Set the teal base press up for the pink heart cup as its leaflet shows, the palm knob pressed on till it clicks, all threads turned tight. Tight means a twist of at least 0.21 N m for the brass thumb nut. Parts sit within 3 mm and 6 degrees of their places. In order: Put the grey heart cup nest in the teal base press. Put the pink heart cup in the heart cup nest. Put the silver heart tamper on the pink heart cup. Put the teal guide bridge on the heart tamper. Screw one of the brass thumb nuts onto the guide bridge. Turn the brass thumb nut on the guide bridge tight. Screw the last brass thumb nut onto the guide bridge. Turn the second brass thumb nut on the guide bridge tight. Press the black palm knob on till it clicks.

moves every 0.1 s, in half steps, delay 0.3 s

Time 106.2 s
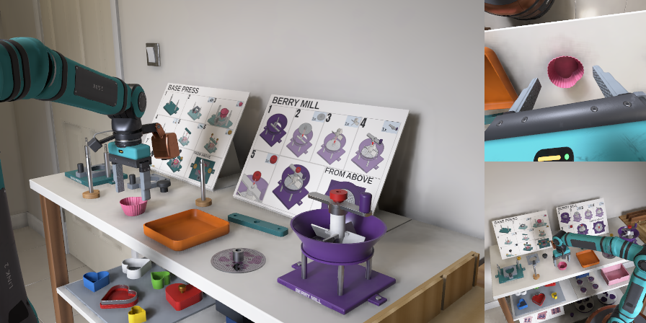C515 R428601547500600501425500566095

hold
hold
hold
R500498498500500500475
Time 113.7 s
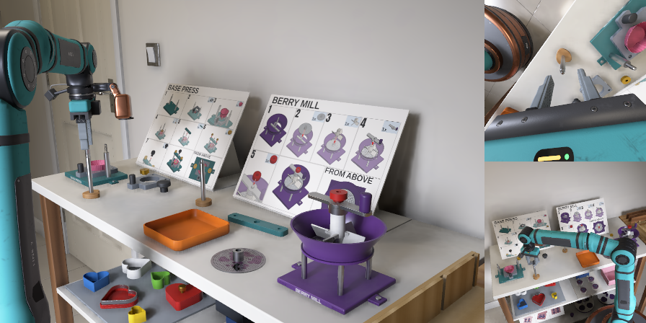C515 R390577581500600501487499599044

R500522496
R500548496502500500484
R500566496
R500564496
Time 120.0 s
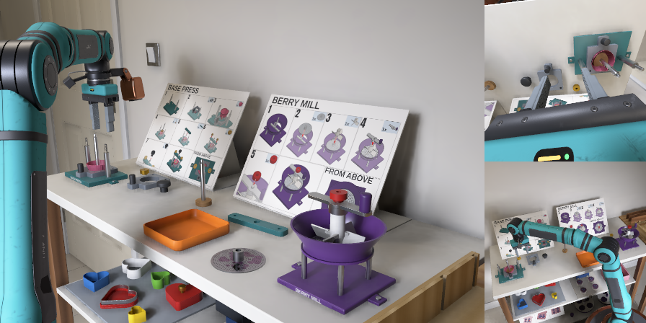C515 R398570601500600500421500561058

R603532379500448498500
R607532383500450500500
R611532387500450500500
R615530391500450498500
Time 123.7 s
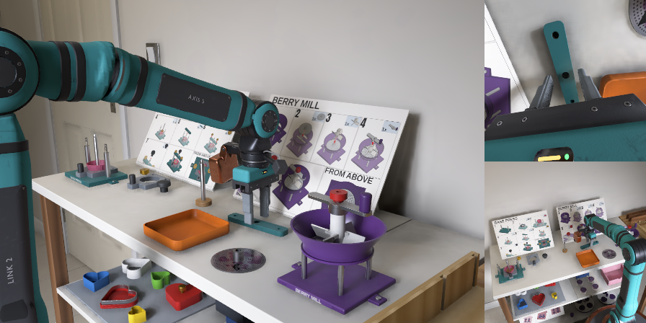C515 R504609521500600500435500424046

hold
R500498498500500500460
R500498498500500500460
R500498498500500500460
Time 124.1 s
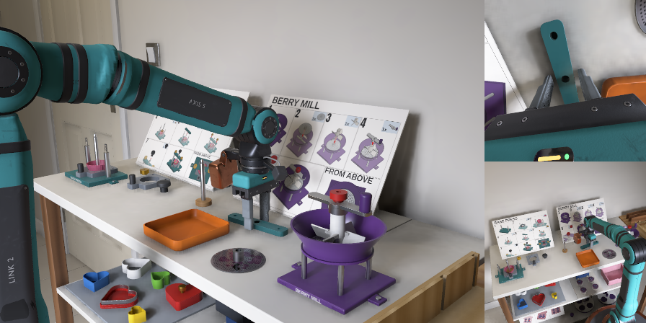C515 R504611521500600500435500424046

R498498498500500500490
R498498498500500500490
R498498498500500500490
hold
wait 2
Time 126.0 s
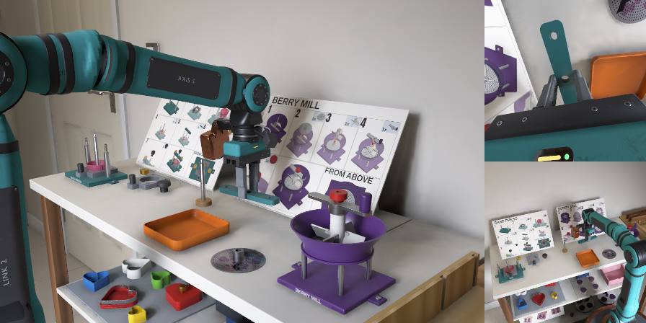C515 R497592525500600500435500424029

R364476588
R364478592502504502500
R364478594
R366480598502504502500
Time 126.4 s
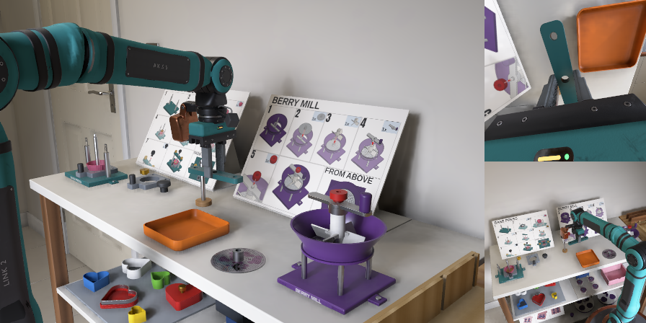C515 R477585538500600499433499426029

R368480600
R371480604502504502500
R373480604
R373478606500504502500
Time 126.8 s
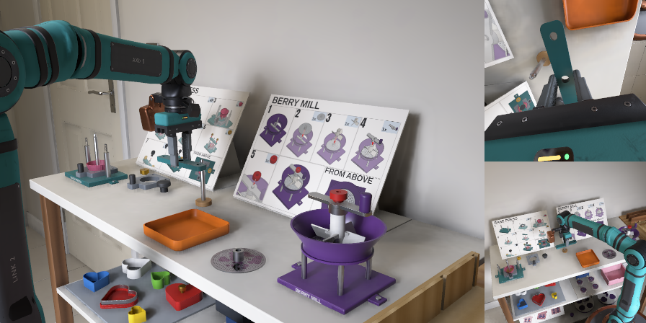C515 R455581554500600499432500427029

R375480608500504500500
R377480612
R379480614502504502500
R383480615502504502500
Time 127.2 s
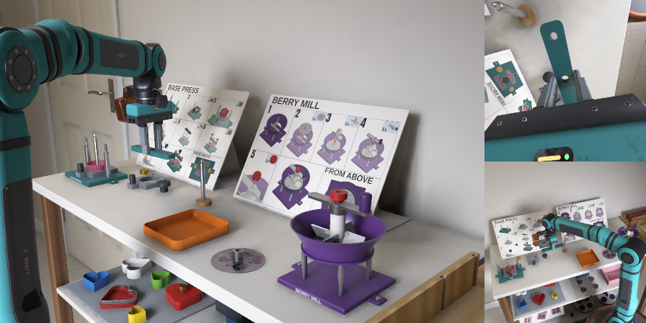C515 R435578571500600499430500428029

R385480617
R387480619
R389480621500504500500
R391480623
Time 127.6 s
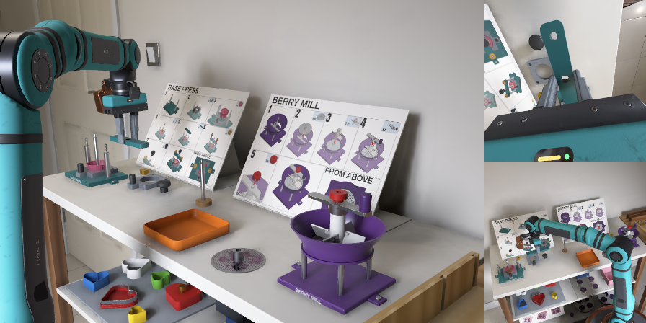C515 R415575590500600499429500430029

R393482623502504502500
R399488619502504502500
R411494608
R432508583
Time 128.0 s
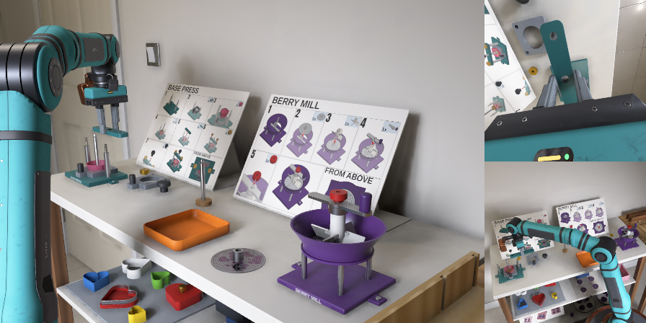C515 R398572610501600499428500431029

R455520556
R477518527
hold
hold
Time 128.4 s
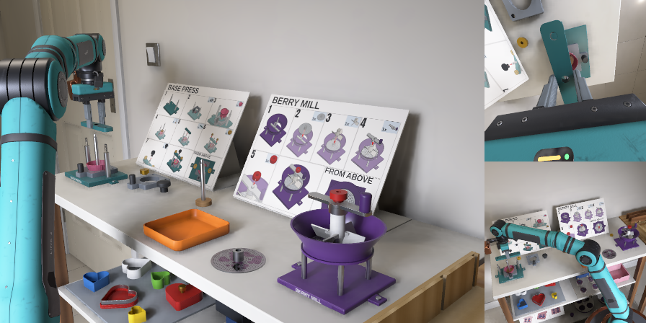C515 R384572627500600500426500432029

R498498498
hold
hold
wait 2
R500496496
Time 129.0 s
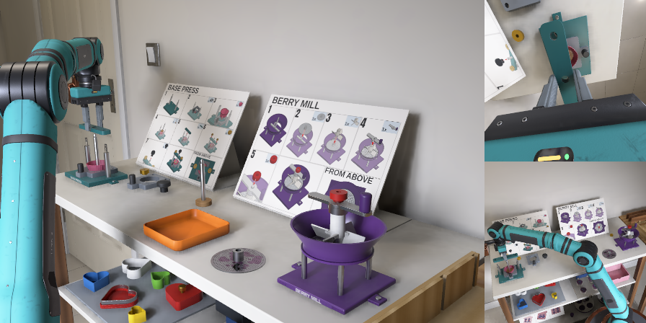C515 R382574629500600500426500432029

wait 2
R500498496
R500502496500502500500
R502506496
R500508498
R500510498
R500510498
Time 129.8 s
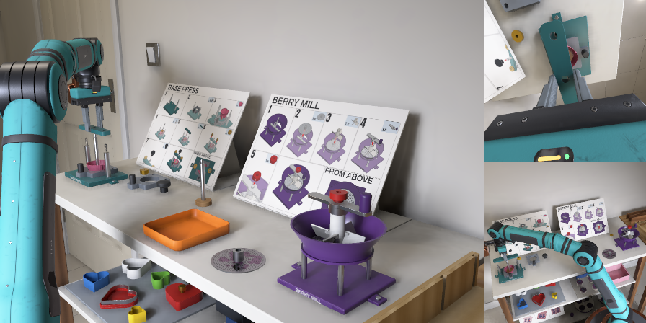C515 R382575629500600500426500433029

R500510496
R500510496
R500510496
R500510496
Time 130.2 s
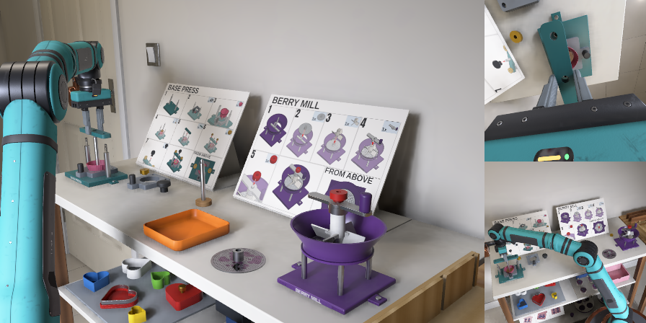C515 R382577629500600500426500433029

R500510496
R500510496
R500510498
R500510498
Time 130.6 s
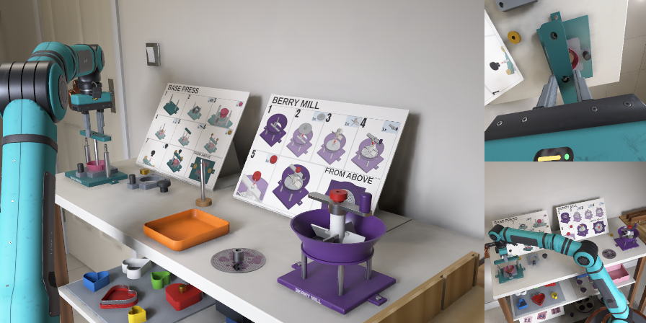C515 R382580629500600500426500433029

R500510498
R500510496
R500510496
R500510496
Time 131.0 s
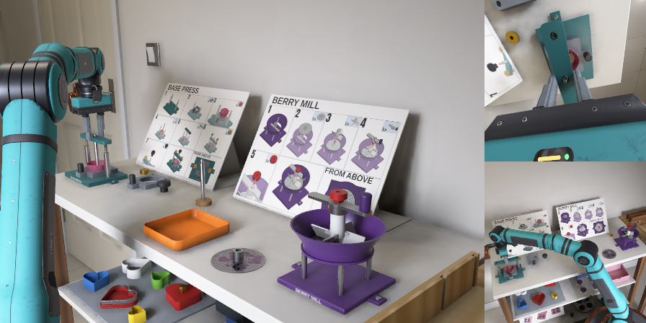C515 R382582629500600500426500433029

R500510498
R500510498
R500510498
R500510496
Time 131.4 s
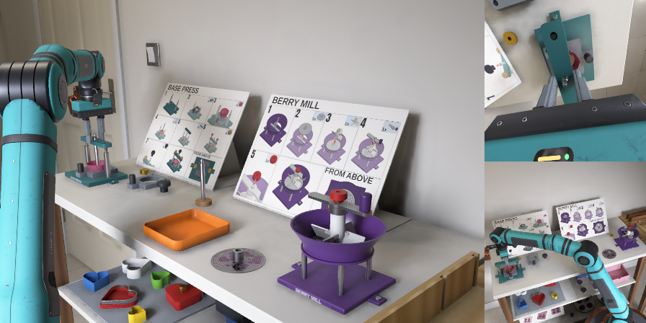C515 R382585629500600500426500433029

R500510496
R500510496
R500508498
hold
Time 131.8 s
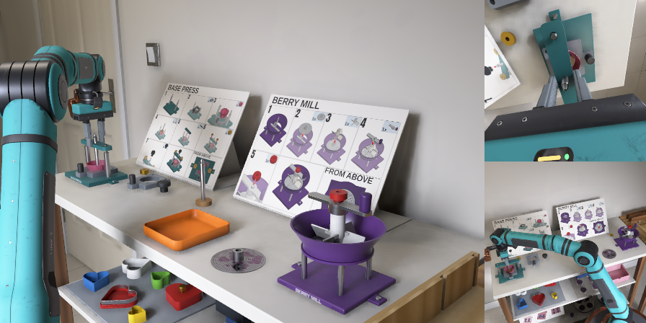C515 R382587629500600500426500433029

hold
hold
R498498496500500500513
hold
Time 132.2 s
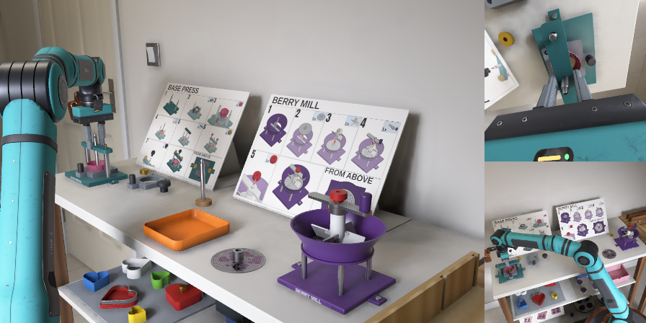C515 R382589629500600500426500433029

hold
R500496498
R500492498
R500468498
R502440498500500500514
R510410500500498500500
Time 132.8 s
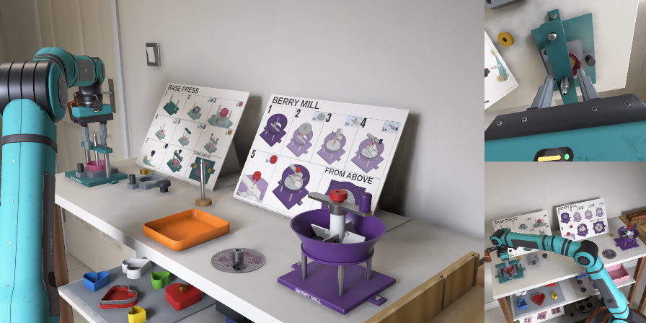C515 R382589629500600500426500433042

R524398499500494500500
R548420504500488500500
R574456507500482500500
R603506511500476500500
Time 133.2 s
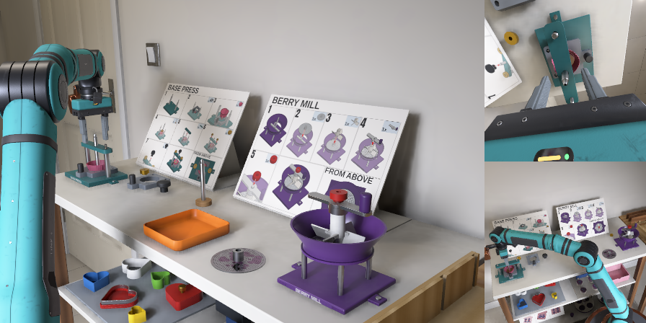C515 R382581629500600500426500433056

R619546513500472498500
R625580512500472498500
R617602513500472498500
R595616510500478500500
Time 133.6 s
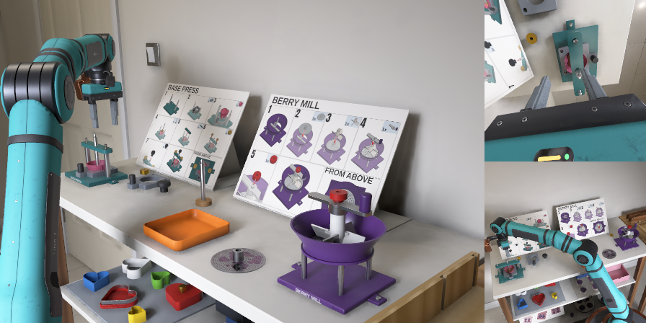C515 R393572631500600500432500426056

R570618507502484500500
R542604502502490500500
R520582497
R508550496
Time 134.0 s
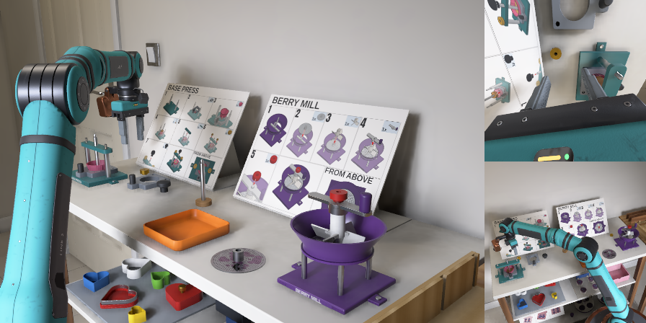C515 R412588633500600499445499417056

hold
hold
hold
hold
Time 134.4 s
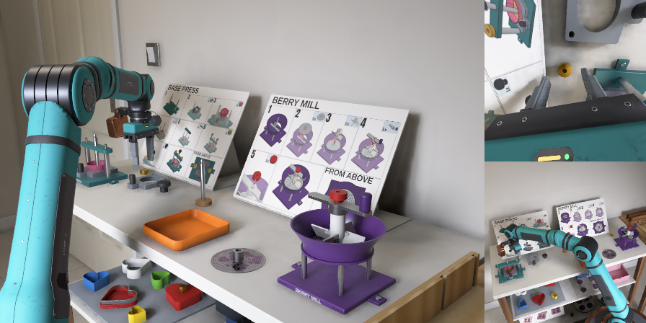C515 R417603634500600500448500414056

R500510498500494500500
R500524498500488500488
R500534498500488500500
R500532498
R500522498
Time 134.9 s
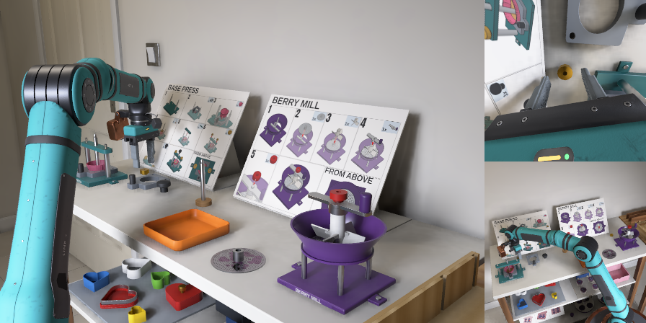C515 R417605634500600500449500414056

hold
hold
hold
R500496498500500500460
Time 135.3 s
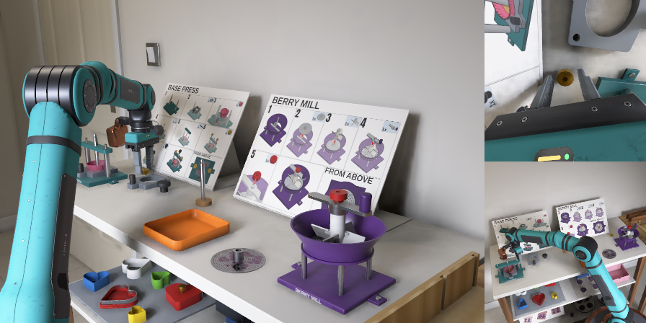C515 R417610634500600500453500412044

R500496498500500500460
R500496498500500500466
hold
hold
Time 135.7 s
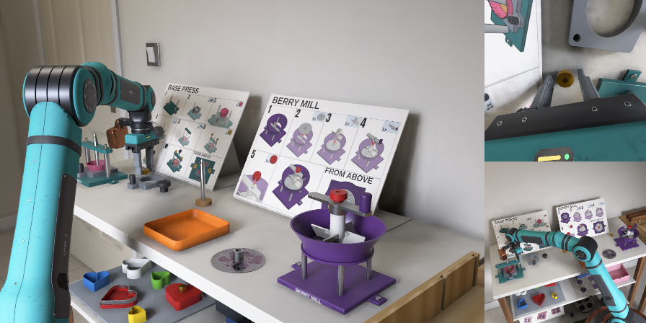C515 R417611634500600500453500412034

hold
R500472498
R498444500500498500500
R490408506500488500500
R477384517500474500500
R456382534500450500500
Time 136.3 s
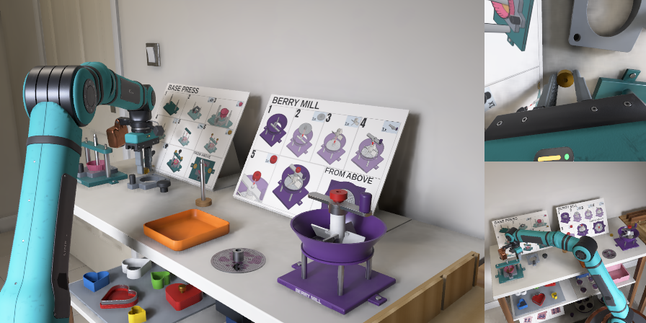C515 R417609634500600500453500412028

R434394547500426500500
R414418552500410500500
R400438549500400500500
R392454537500398500500
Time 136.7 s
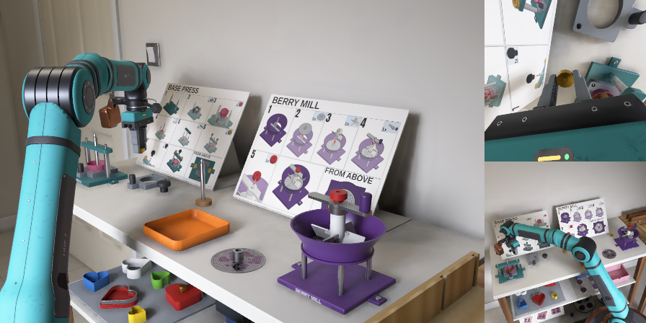C515 R413592637500600500470500405028

R385462523500396500500
R384466505500396500500
R385468489500398500500
R393474477500404500500
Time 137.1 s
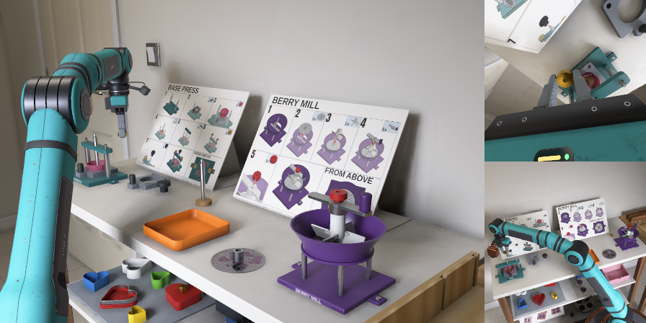C515 R397582645500600500525500403028

R407484472500414500500
R431500473500434500500
R453512478500454500500
R475514485
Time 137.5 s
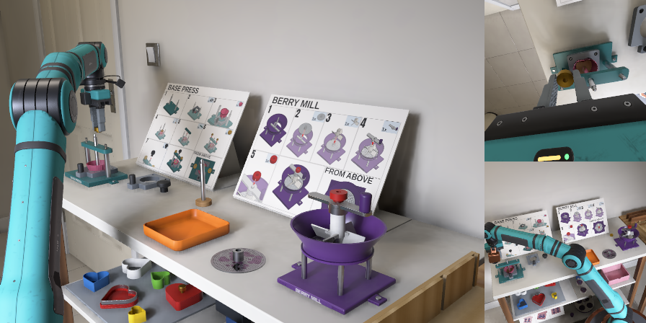C515 R379578644501600500574500432028

hold
R496502496500496500500
hold
hold
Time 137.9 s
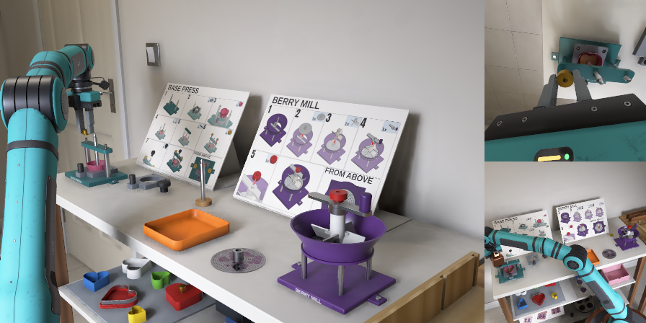C515 R371579641501600500588500453028

hold
R500498496
R500502496500500502500
R500506496
R500510498
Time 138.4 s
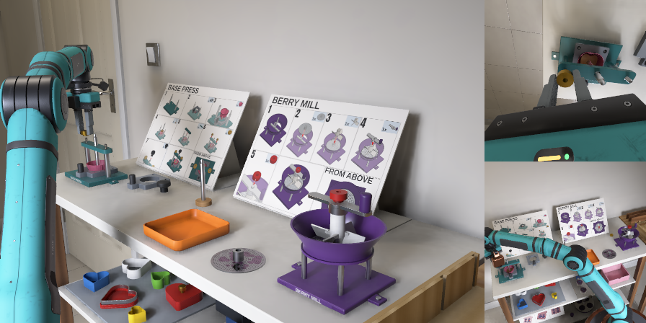C515 R371580641501600500589500454028

R498510498
R498510498
R498510498
R500512498
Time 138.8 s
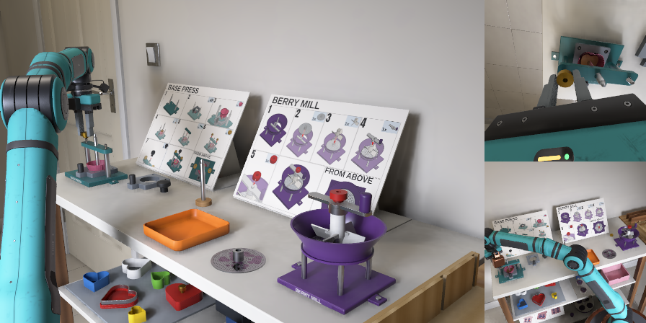C515 R371582641500600500589500454028

R500510498
hold
hold
hold
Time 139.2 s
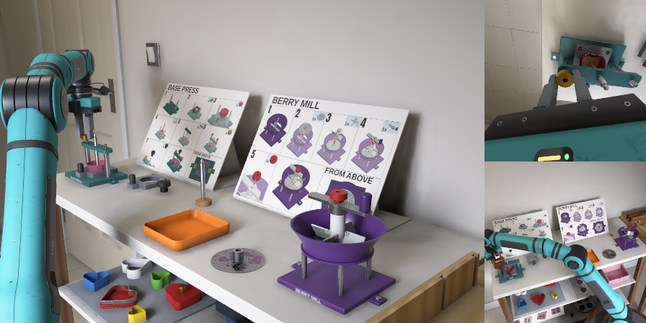C515 R371584641500600500589500454028

R500500498500546500500
R500500498500590500500
R500498498500624500500
R500498498500636500500
R500498498500640500500
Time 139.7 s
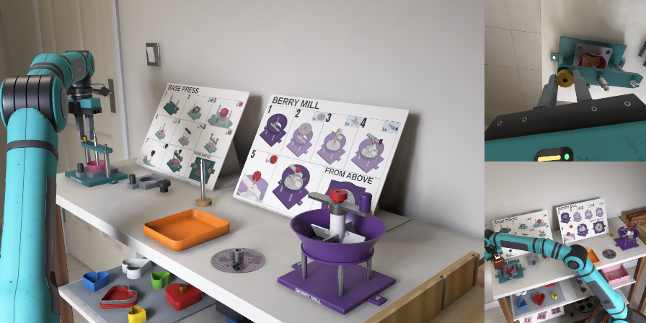C515 R371584641500600500586500450028

R500498498500642500500
R500498498500642500500
R500498498500642500500
R500498498500642500500
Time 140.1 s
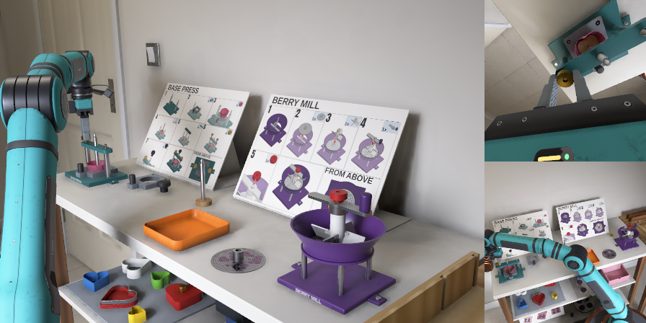C515 R371584641500600500531500405028

R500498498500642500500
R500498498500642500500
R500498498500640500500
R500498498500640500500
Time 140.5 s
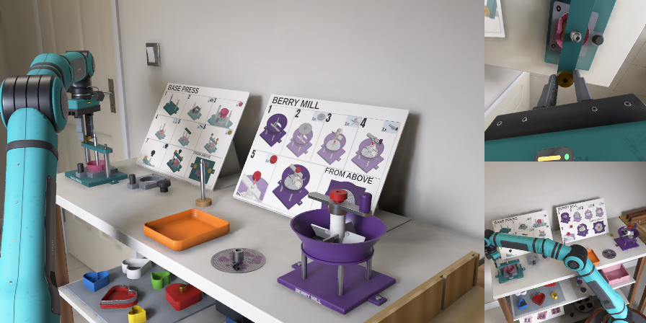C515 R371584641500600500453500412028

R500498498500640500500
R500498498500642500500
R500498498500642500500
R500498498500642500500
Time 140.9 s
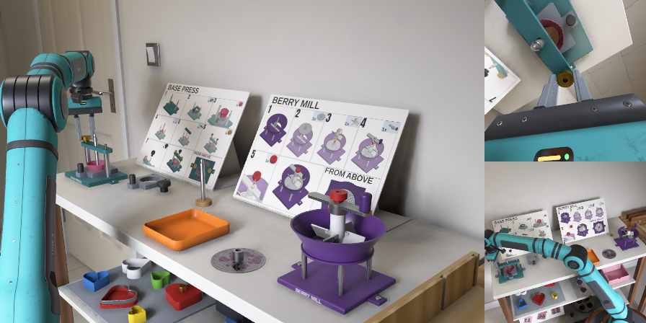C515 R371584641500600500404500473028

R500498498500640500500
R500498498500640500500
R500498498500642500500
R500498498500642500500
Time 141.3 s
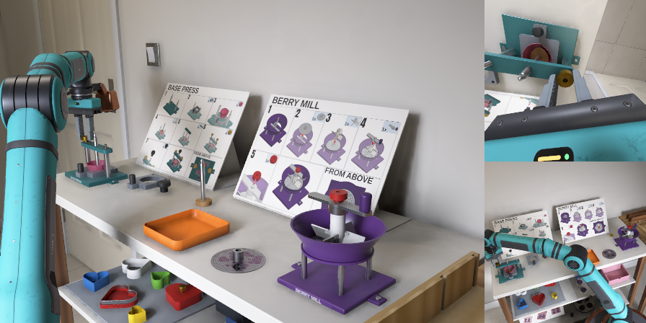C515 R371584641500600500414500551028

R500498498500642500500
R500498498500640500500
R500498498500640500500
R500498498500640500500
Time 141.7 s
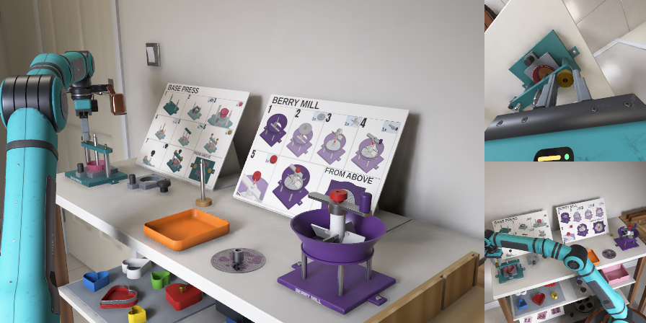C515 R371584641500600500477500597028

R500498498500642500500
R500498498500614500500
R500498498500570500511
R500498498500502500500
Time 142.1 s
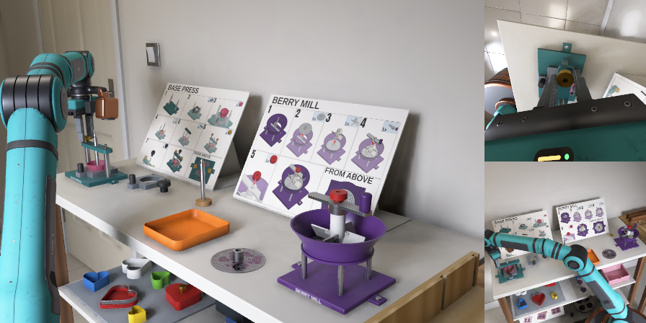C515 R371584641500600500554500584028

R500498496500438500500
R500496496500392500500
R500496496500368500500
R500496498500360500500
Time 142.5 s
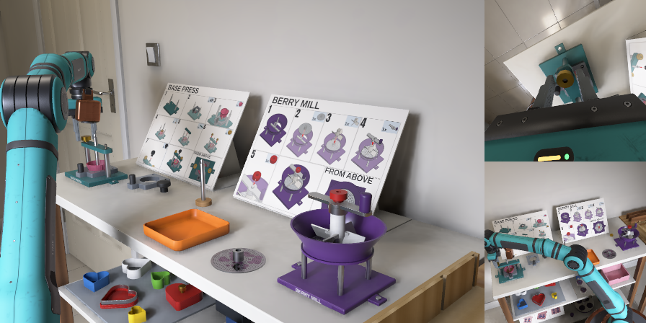C515 R371585641500600500586500551039

R500498498500356500500
R500496498502356500500
R500496496502356500500
R500496496502358500500
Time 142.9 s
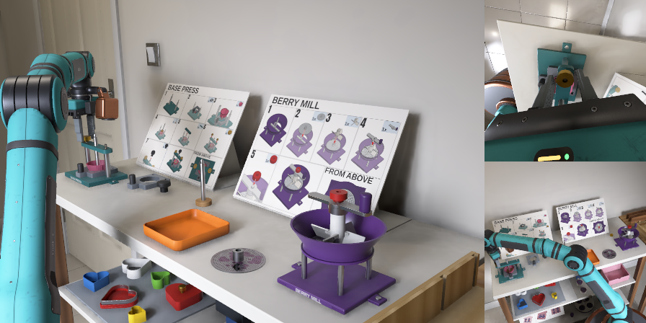C515 R371585641500600500536500593039

R500496496500358500500
R500498498500358500500
R500496498500356500500
R500496498502356500500
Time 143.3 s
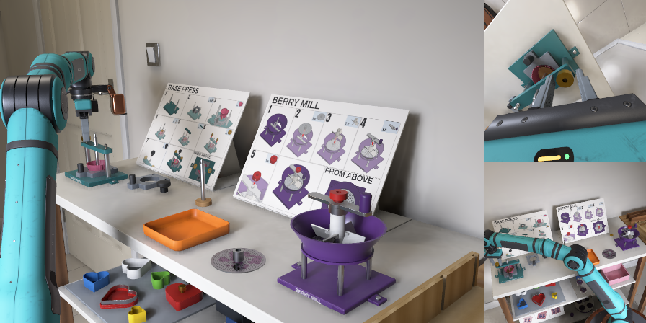C515 R371585641500600500457500590039

R500496496502356500500
R500496496500358502500
R500496496500358502500
R500498498500358500500
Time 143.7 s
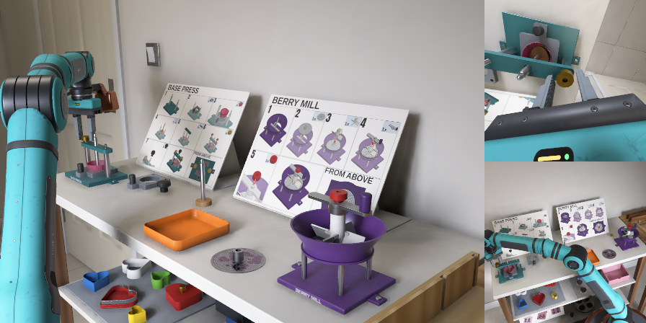C515 R371585641500600500405500530039

R500498498500356500500
R500496498500356500500
R500496498500356500500
R500496498500358502500
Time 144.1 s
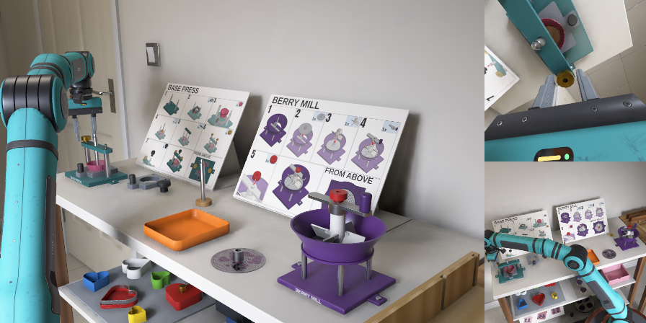C515 R371585641500600500413500452039

R500496496500358502500
R500496496500358500500
R500496496500382500500
R500496498500424500500
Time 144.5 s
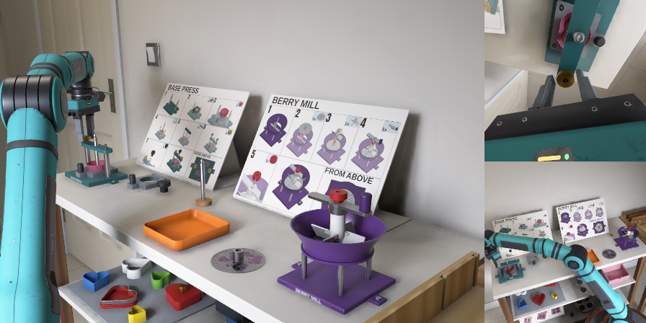C515 R371585641500600500476500403039

R500498498
hold
hold
hold
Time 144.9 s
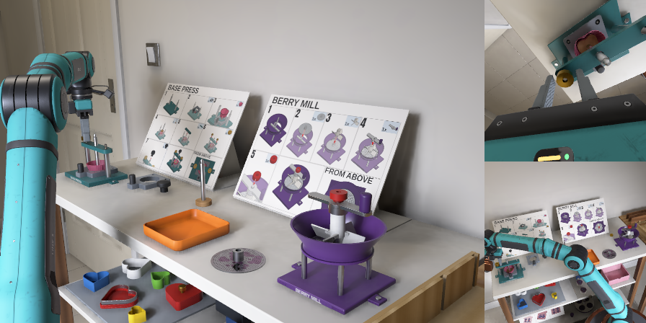C515 R371585641500600500543500410039

R500496498500500500461
hold
hold
hold
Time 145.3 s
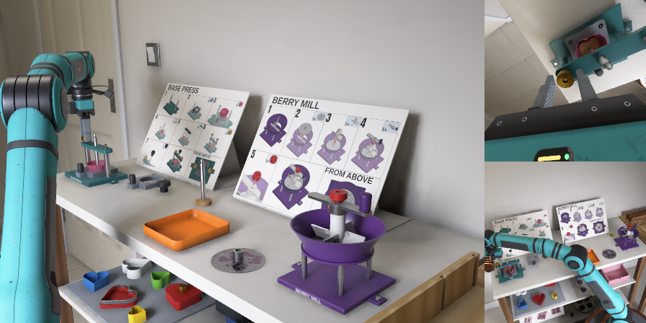C515 R371585641499600500547500412039

R500496498500508500500
R500496498500546500500
R500496498500588498500
R500496498500622498500
R500496498500636498500
